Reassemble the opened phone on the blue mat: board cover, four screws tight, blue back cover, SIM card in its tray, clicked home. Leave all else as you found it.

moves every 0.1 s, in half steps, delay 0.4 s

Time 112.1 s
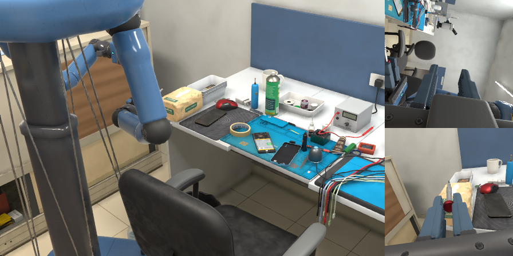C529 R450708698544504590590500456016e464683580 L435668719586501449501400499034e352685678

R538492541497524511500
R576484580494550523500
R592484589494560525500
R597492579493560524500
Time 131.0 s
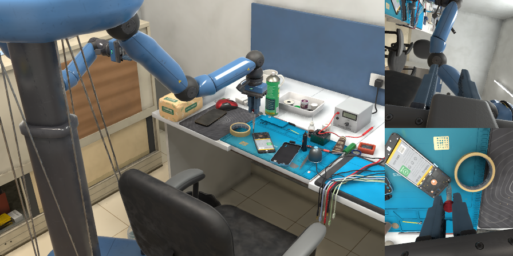C529 R556727687500600500431500572016e487678647 L435668719586501449500400499034e352685678

R500508497500606503500
R499508499500606503500
R496508499500606500500
R496508499500606500500
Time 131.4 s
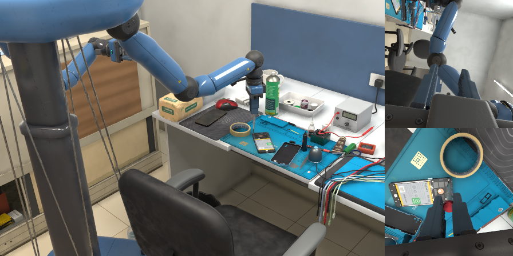C529 R555727687501600500504500600016e487678647 L435668719586501448500400499034e352685678

R497508497501606501500
R499508499501606501500
R499508501499606501500
R499508501499608501500
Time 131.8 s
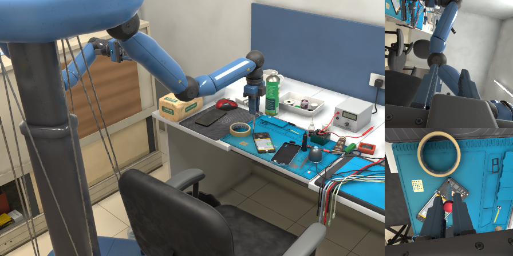C529 R555727687501600500574499567016e487678646 L435668719586501448500400499034e352685678

R499508501500606500500
R499506501500600500500
R499498501500562500500
R500490500500514500500
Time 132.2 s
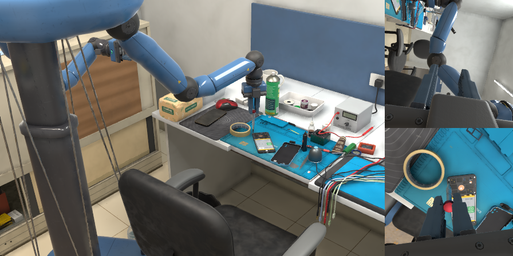C529 R555727687500600500600500494016e487678647 L435668719586501449500400499034e352685678

R500488500500460500500
R501492499500418500500
R500498497500400500500
R501500499500396500500
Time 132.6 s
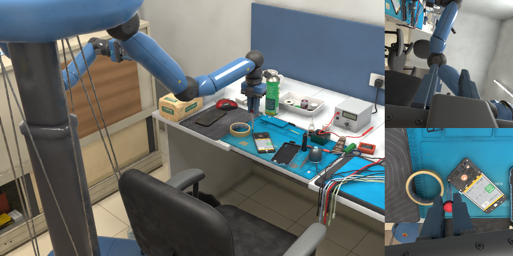C529 R555726687500600500581500441016e487678647 L435668719586501449500400499034e352685678

R500500500500396500500
R501498501500394500500
R500500500500394500500
R500500500500396500500
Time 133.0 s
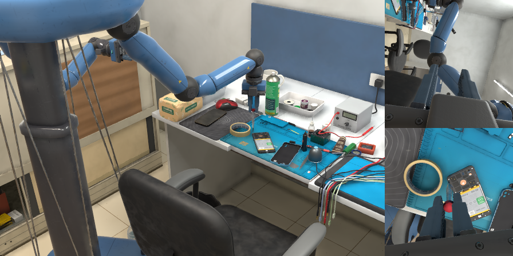C529 R555725687500600500600500498016e487678647 L435668719586501448500400499034e352685678

R500498500500396500500
R503498500500396500500
R501500501500396500500
R501500501500394500500
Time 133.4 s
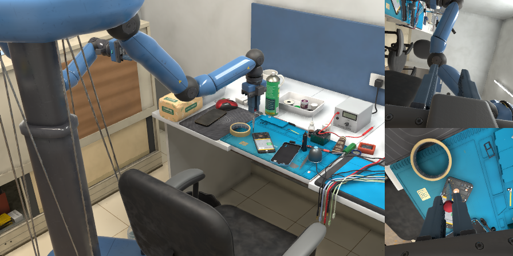C529 R555725687500600500571500571016e487678647 L435668719586501448500400499034e352685678

R501498501500394500500
R500498500500396500500
R499500501500396500500
R499500501500396500500
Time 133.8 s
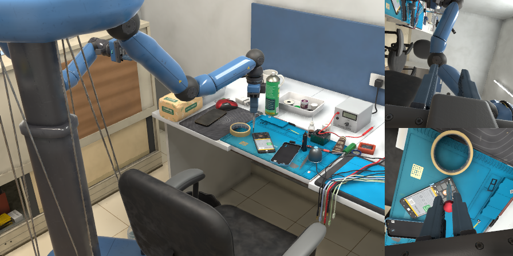C529 R555725687500600500499500600016e487678647 L435668719586501449500400499034e352685678

R499498501500396500500
R499498501500394500500
R500500500500394500500
R500500500500396500500
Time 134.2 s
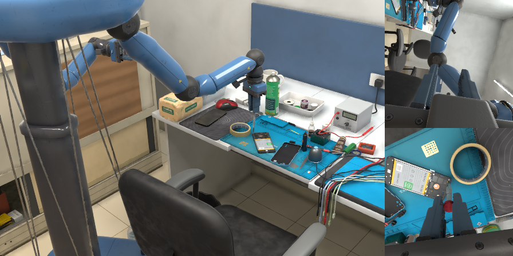C529 R555725687500600500428500569016e487678647 L435668719586501448500400499034e352685678

R499498501500396500500
R497498500500396500500
R497500497501394499500
R497500497501394499500
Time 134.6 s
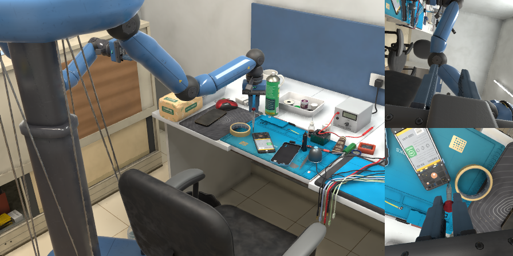C529 R555725687500600500400500497016e487678647 L435668719586501448500400499034e352685678

R497500500499396499500
R497500500499396499500
R499500499500396500500
R499498499500402500500
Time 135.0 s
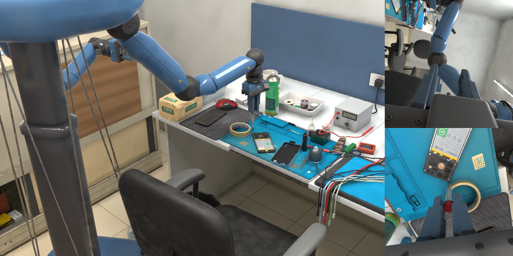C529 R555725687500600501433500426016e487678647 L435668719586501448500400499034e352685678

R499498499500438500500
hold
hold
R499500499500500500500
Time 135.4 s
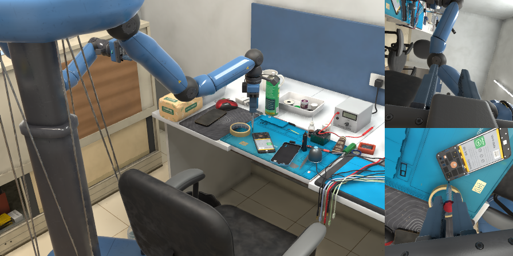C529 R555725687500600500505500400016e486678647 L435668719586501448500400499034e352685678

hold
R500500500
R500506500
R500514500
R500516500
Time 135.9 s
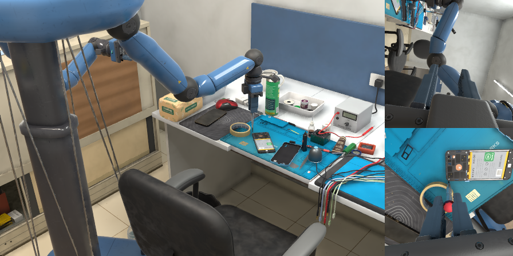C529 R554725687500600500523500403016e486678647 L435668719586501449500400499034e352685678

R500510500500506500500
R500508500500542500500
R501508501500582500500
R501508501500598500500
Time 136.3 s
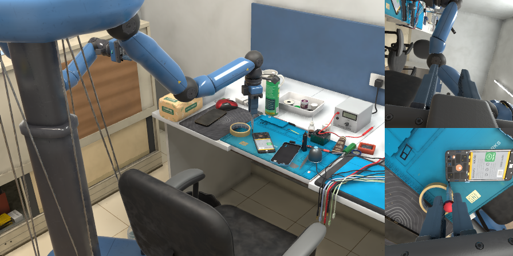C529 R554727687500600500523500403016e486678647 L435668719586501448500400499034e352685678

R501508501500602500500
R503508500501602501500
R503508500501602501500
R501508501500604500500
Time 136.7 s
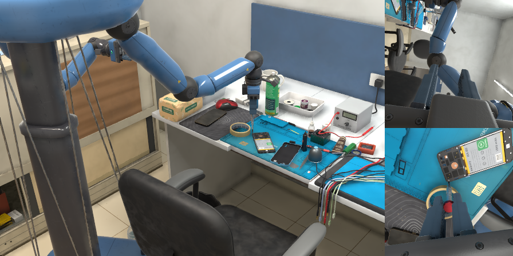C529 R555727687500600500473500404016e487678647 L435668719586501449500400499034e352685678

R503508500500604500500
R504508501500602500500
R503508500500602500500
R503508500500602500500
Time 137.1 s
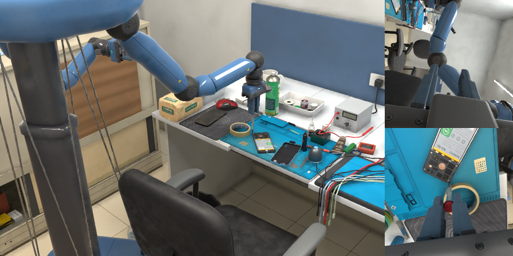C529 R555727687500600500413500450016e487678647 L435668719586501448500400499034e352685678

R500506497501602499500
R501506499500604500500
R501506499500604500500
R501506499500604500500
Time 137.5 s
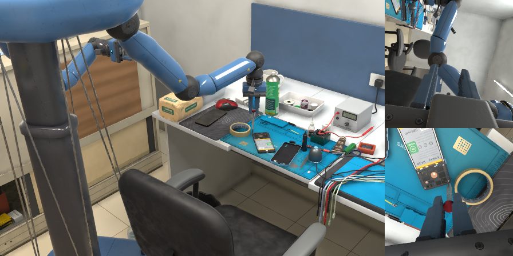C529 R555727687499600500403499524016e487678647 L435668719586501449500400499034e352685678

R501504499500596500500
R501494499500560500500
R501484499
R500484500
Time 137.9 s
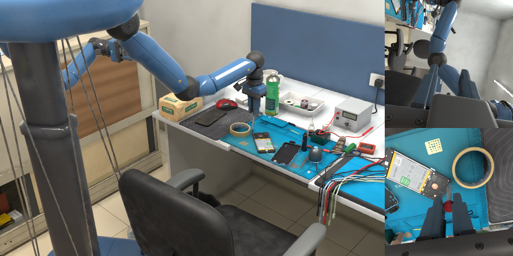C529 R555727687500600500448500585016e487678647 L435668719586501448500400499034e352685678

hold
hold
hold
hold
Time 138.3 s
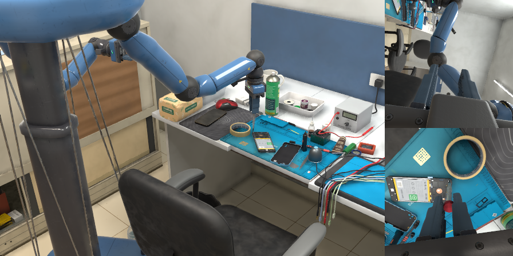C529 R556725687500600500472500596016e487678647 L435668719586501448500400499034e352685678

R500502500
R500504500
R500504500
R500502500500494500500
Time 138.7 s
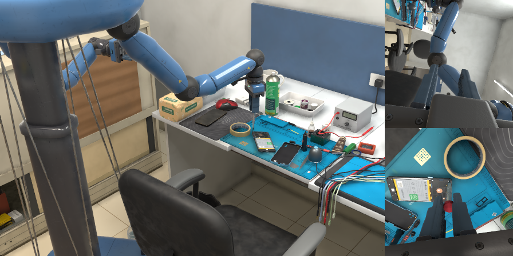C529 R555725687500600500472500596016e487678647 L435668719586501448500400499034e352685678

R500502500500454500500
R499500501500412500500
R499498501500396500500
R499498501500392500500
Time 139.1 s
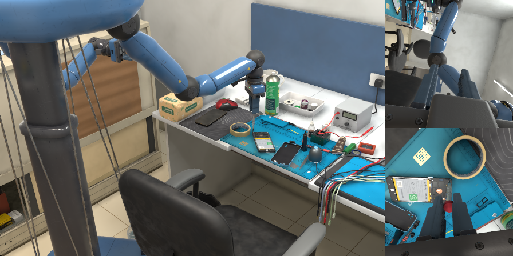C529 R556726687500600500470500595016e487678647 L435668719586501449500400499034e352685678

R499500499500392500500
R497500500499392499500
R497498500499390499500
R497498500500398500500
